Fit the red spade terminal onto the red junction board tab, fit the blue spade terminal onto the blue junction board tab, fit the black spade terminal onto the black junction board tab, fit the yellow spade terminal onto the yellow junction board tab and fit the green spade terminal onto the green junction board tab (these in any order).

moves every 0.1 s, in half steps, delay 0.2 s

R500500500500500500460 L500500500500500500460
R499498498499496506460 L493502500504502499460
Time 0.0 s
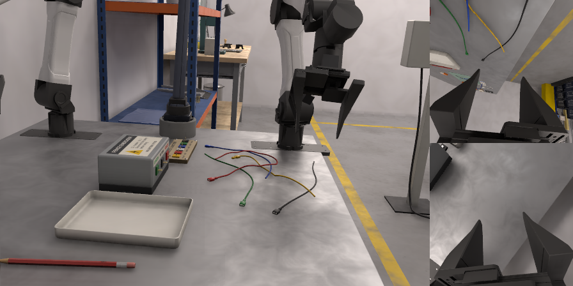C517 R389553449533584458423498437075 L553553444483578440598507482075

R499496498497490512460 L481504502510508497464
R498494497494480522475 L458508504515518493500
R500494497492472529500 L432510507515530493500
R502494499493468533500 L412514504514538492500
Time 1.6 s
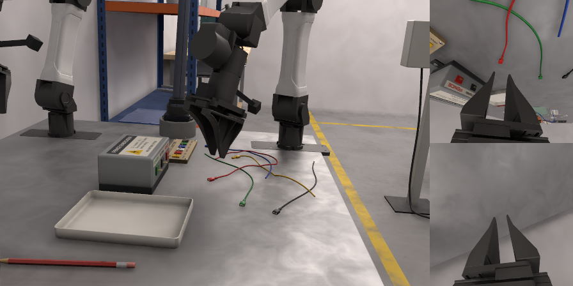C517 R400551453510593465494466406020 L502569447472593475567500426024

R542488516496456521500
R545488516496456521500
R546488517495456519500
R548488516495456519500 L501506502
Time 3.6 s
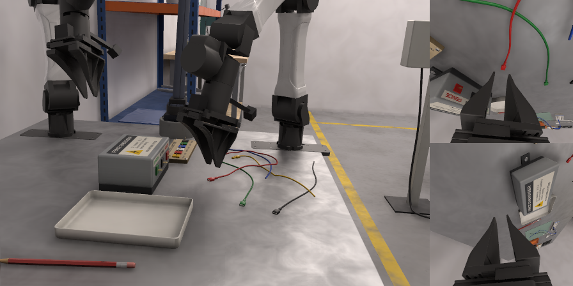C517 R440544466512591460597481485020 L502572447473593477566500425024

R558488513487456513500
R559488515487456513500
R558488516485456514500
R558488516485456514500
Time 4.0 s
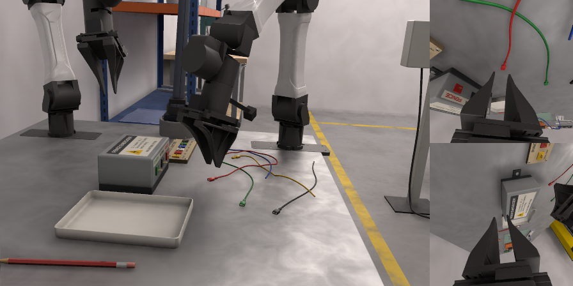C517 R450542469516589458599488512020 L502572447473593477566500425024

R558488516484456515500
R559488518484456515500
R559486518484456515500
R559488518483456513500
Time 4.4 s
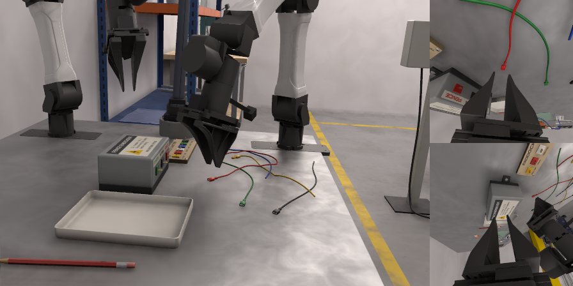C517 R459540472520587455593499538020 L502572447473593477566500425024

R559488515481458515500
R558490516479458516500
R557488515478460517500
R554488514478460517500
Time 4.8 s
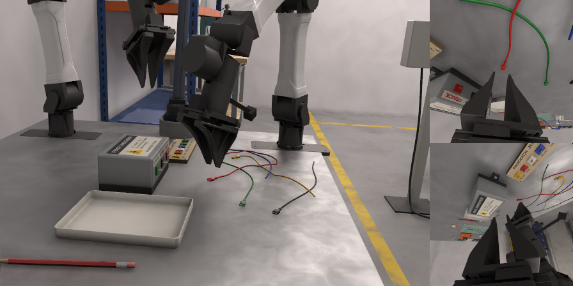C517 R469538475524584451580511559020 L502572447473593477566500425024

R551488514477462515500
R548490513475462517500
R544490512473464518500
R539492511475466519500
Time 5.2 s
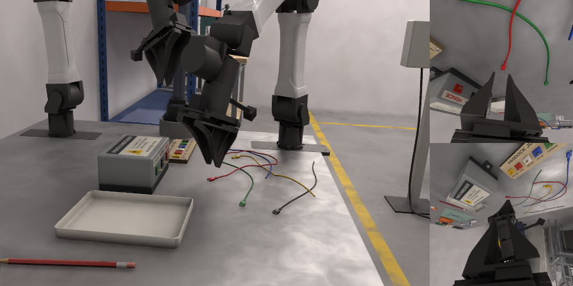C517 R477537478528580446563527573020 L502572447473593477566500425024

R529496508478470517500
R525496506483478513500
R525494506488486507500
R522494506492492503500
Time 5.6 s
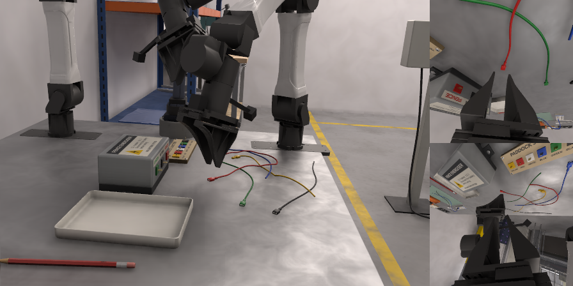C517 R482536480530575441546543578020 L502572447473593477566500425024

hold
hold
hold
L499514496
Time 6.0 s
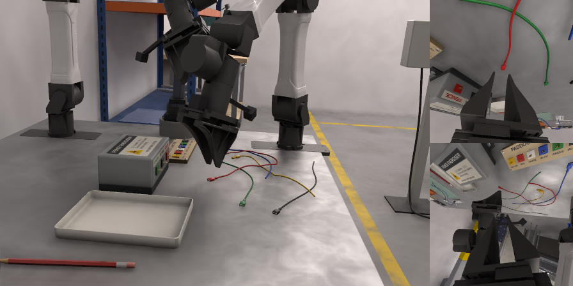C517 R484535481531574440543545578020 L502572447473593477566500425024

L497524490
L495538486498502501500
L493546485
L496542488498502501500
L498532494
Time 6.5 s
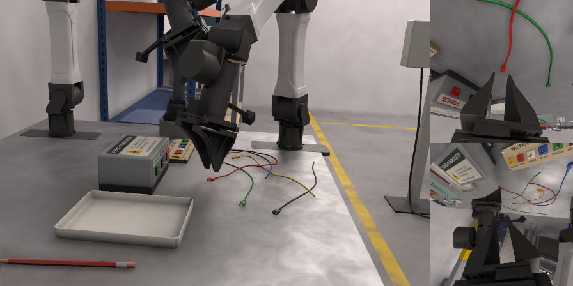C517 R484535481531574440543545578020 L501576446473593476566500425024

hold
hold
hold
L502516499500500500476
L503510500
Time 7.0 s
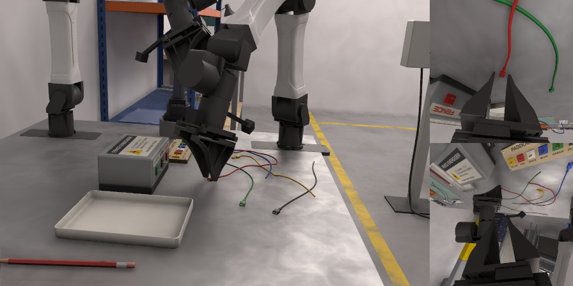C517 R484535481531574440543545578020 L501578445472593476565500424022

L504510502500500497500
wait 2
L503504500
L502482499500500500500
L500456497
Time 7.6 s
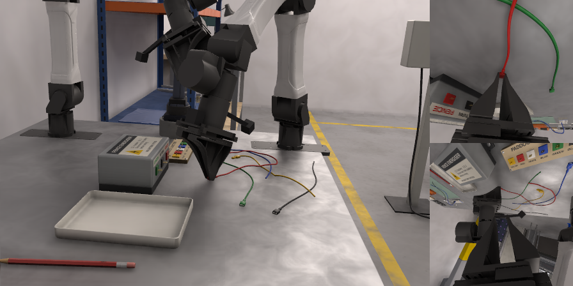C517 R484535481531574440543545578020 L500578445472593476565500424009

L498444497498500501500
L497446492
L498464497
hold
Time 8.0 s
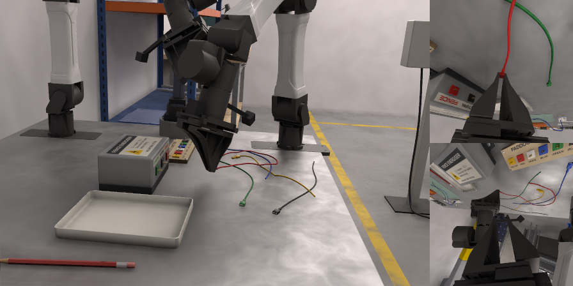C517 R484535481531574440543545578020 L501572445472593476566500424009

hold
hold
R503498500 L499486498502496503500
R500500500500500500500 L499480498510490507500
L500474500519484511500
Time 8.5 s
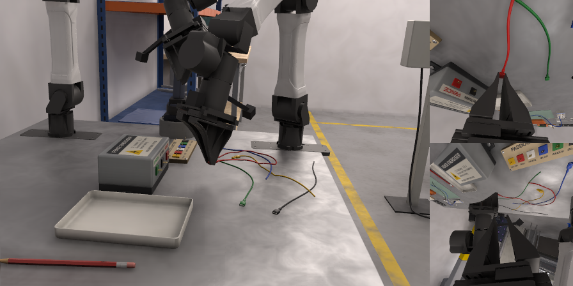C517 R484535481531574440543545578020 L501570445472593476566500425009

L501470502527478515500
L502470506529476518500
L503470510532474518500
L504466515531474521500
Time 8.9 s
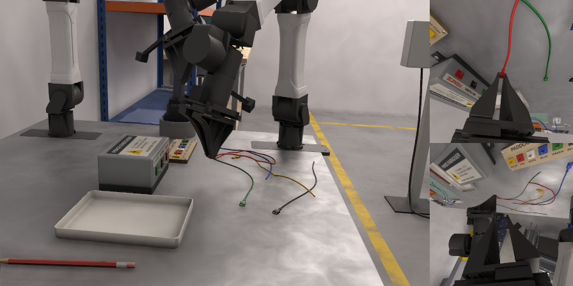C517 R484535481531574440543545578020 L501566445468593483572513432009

L504462515531472521500
L505460516529472521500
L506456518529472521500
L509456521529474521500
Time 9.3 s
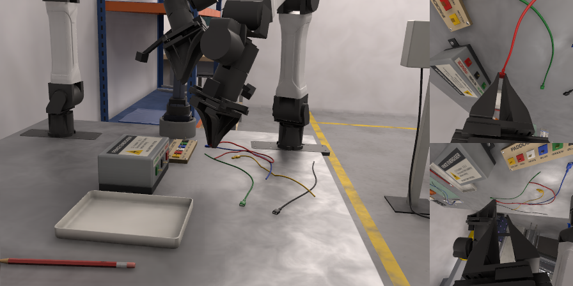C517 R484535481531574440543545578020 L501560447458591494579533448009

L511456524530474522500
L512458529531474521500
L512460529531472521500
L512462531531472521500
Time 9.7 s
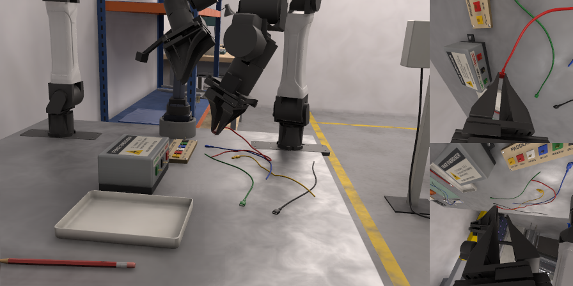C517 R484535481531574440543545578020 L503554451448585503580550467009

L510464530531472521500
L509464528530474522500
R500500500500498500528 L506464528530474522500
R500500500494496502500 L505468526530474522500
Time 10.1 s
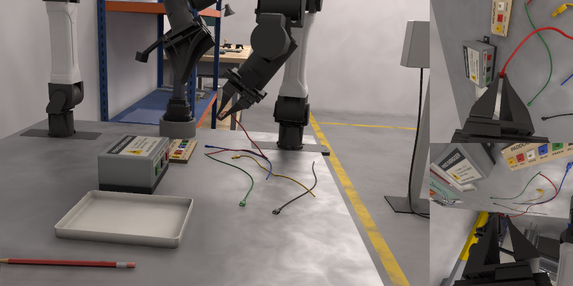C517 R484535481531574440543545578020 L505548456437577508577563490009

R501498502489490506500 L501470524530474522500
R505502496481486512500 L499474521531476524500
R514502492477482515500 L495478519531478524500
R525498486471482518500 L492482519532482526500
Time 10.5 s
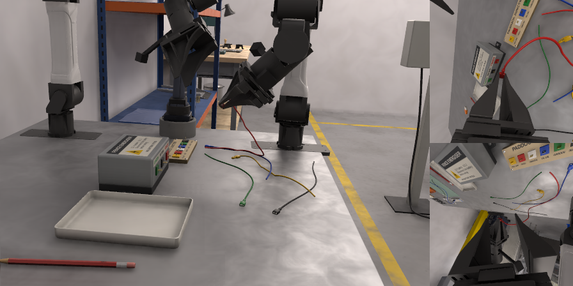C517 R485536480531573439539549578048 L506542460426567510568573513009

R534496479469484519500 L489488519532484526500
R539498475469486519500 L487492515531486524500
R541502471470488520500 L485498514529490521500
R541504471472490519500 L483500513522496516500
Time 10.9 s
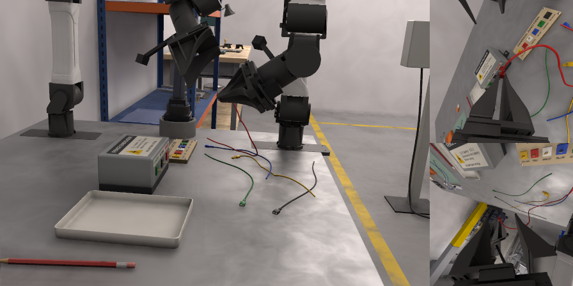C517 R489535477531564429524567570048 L504540463415552513553577536009

R536504472477494515500 L484502512516502511500
R528504474483498511500 L489502509
R520504477490502507500
L497502502
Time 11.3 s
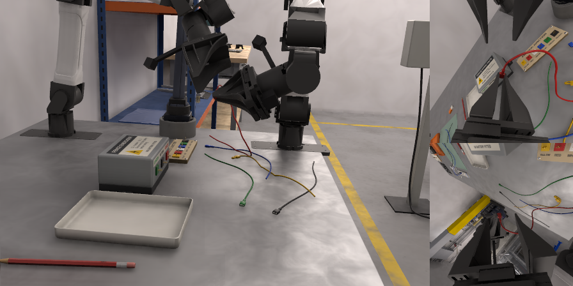C517 R495536473528557423515577562048 L502540465412544517547577543009

hold
hold
hold
R505500491500500500472 L498500501
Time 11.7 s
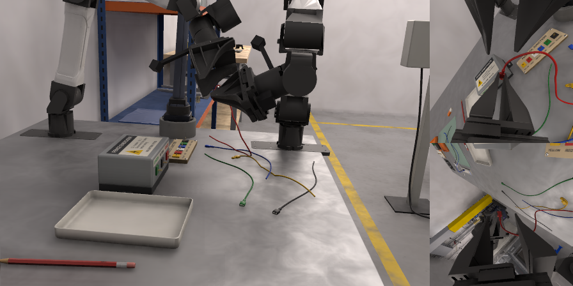C517 R496537471527555421514579560048 L501540465412544518547577543009

R509500485 L500500500500500500500
R515502481
R519502478
R523504477499500498500
R523506477
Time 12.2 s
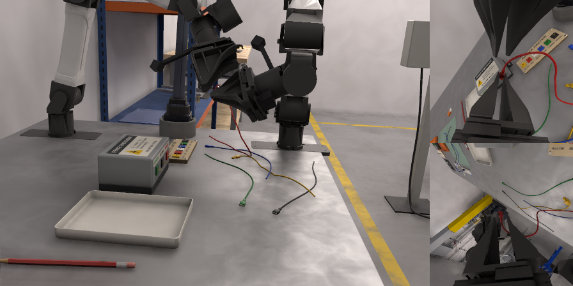C517 R498537469526555421514579560020 L501540465412544517547577543009

R519506483
R515506486
R510502493
hold
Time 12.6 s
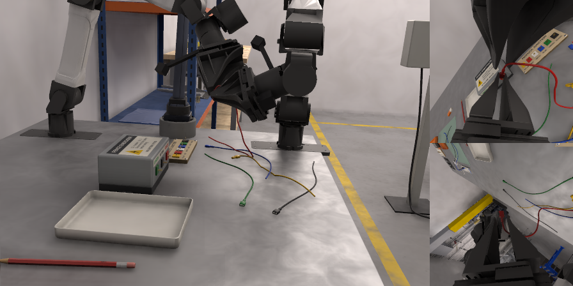C517 R501538466527555421514579560020 L501540465412544517547577543009

R505500496
R504500495500500500489
hold
hold
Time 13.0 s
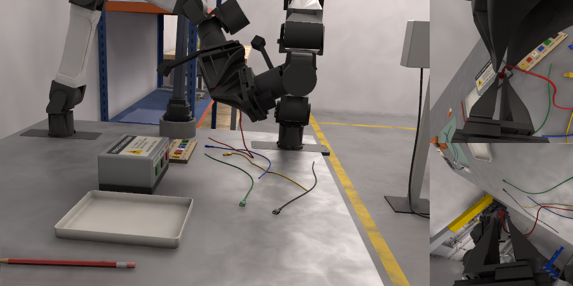C517 R501538466526555421514579559018 L501540465412544517547577543009

hold
R505502496
R508504494
R511504491
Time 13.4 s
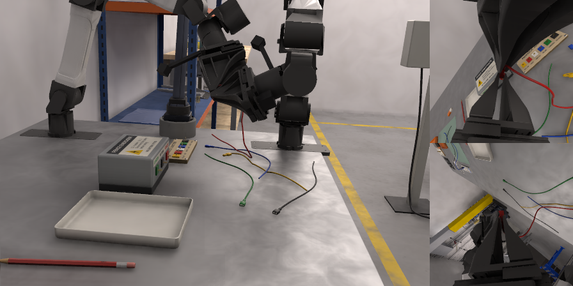C517 R501538466526555421514579559007 L501540465412544517547577543009

R510502490
L498498501
R508506491500502497500 L497494510504502502500
R511508489 L495488516508502504500
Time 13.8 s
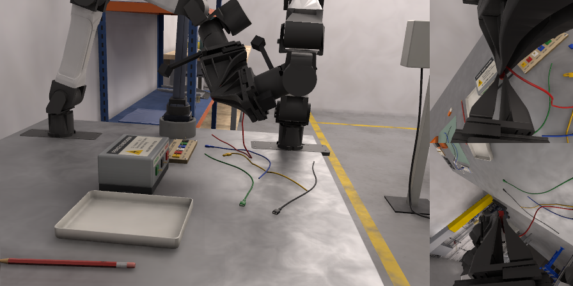C517 R502538465526555421514579559007 L501540465412544517547577543009

R510508487 L495488516
L495488516508502504500
hold
R506510488500502497495
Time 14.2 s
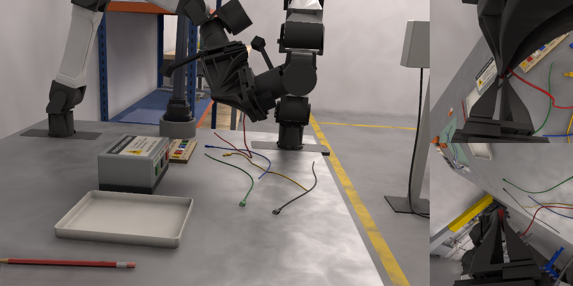C517 R503538465527555421514579559008 L501540465412544517547577543009

hold
hold
hold
hold
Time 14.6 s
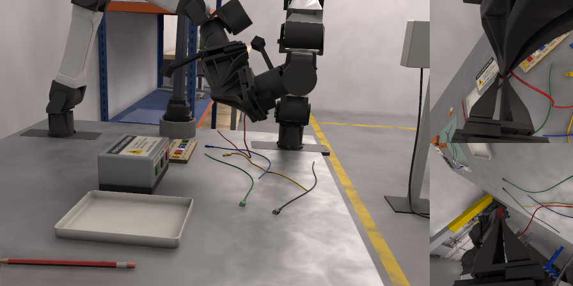C517 R503538465527555421515579560003 L501540465412544517547577543009

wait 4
R502504493500500500500 L497492510504502502515
R500502497 L500496500500500500500
R500502500 L500498500
hold
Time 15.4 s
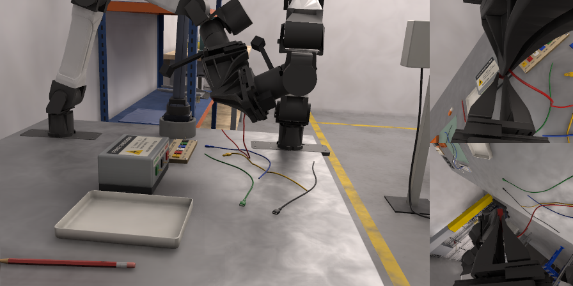C517 R503538465527555421514579560003 L501540465412544517547577543024

hold
L501496502500500500500
L508492497494500499500
L514490492484502499500
L520492487473506498500
R499500498 L522498486466512496500
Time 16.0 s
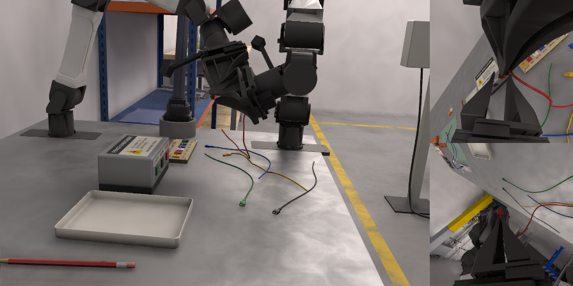C517 R503538465527555421514579560003 L502539464412545516547578541024

R497498500506496501500 L523502487462518494500
R494496502512490503500 L523504487461520495500
R489496506522484506500 L526506488461522495500
R485498509528480506500 L526508488460522493500
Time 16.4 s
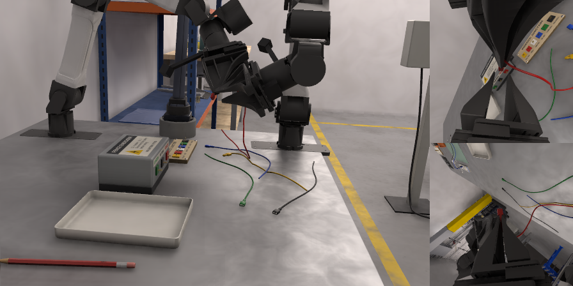C517 R503538465528557423512577562003 L506539462415550514552583520024

R479506516533478507500 L529510488461522492500
R476514521536478508500 L530512487461522492500
R470522523538478506500 L535516486462522494500
R464530528538478506500 L536518485462524494500
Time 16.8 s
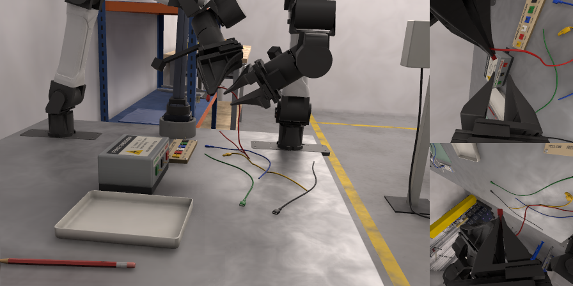C517 R500540467533572438500565576003 L510541461418556512556583493024

R458536530538480504500 L538520484462524494500
R456540531537480502500 L538522484461524492500
R458542530537482499500 L541524484463524491500
R460544530538482496500 L542526483463526491500
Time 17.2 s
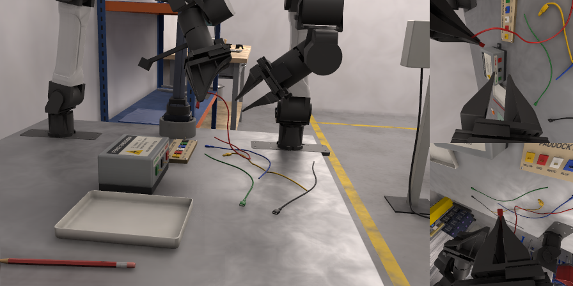C517 R493546472537584460489547588003 L517544458422562510556576467024

R464544528539484495500 L545530486465526491500
R467546526540486492500 L544534489465528491500
R473548521541488491500 L543536487467528490500
R478550517540488490500 L543536487467530490500
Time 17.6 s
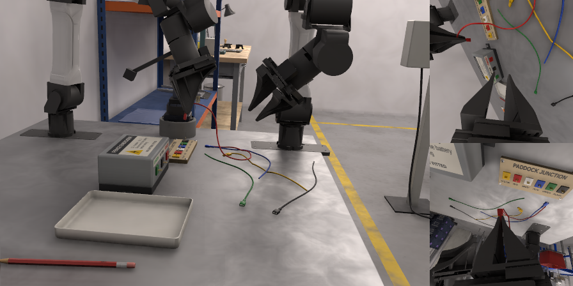C517 R487554477541590484480526595003 L524549456427568507553563444024

R486540511536490488500 L542534486468530492500
R492534506529494488500 L541534484468532492500
R497528502521496491500 L539534485470532490500
R497526502514498495500 L536532488473534491500
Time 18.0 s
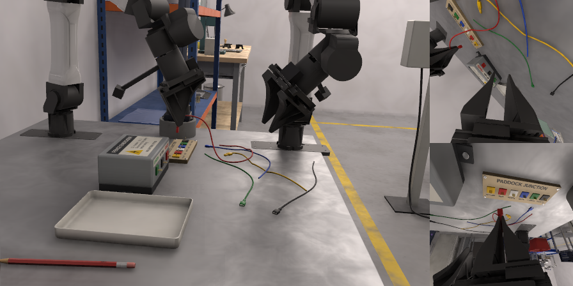C517 R484561479547588506476506597003 L531555453432573506544547424024

L533530490473534491500
R498512501 L530530490474536492500
L525530493475536491500
R500506500 L522526493475538491500
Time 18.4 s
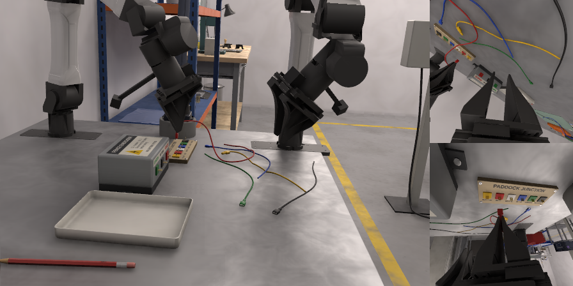C517 R484564479549587511475501597003 L536559451437578506530531410024

L518524494477538493500
L515522496477540493500
L510520497477540493500
L509516498477542493500
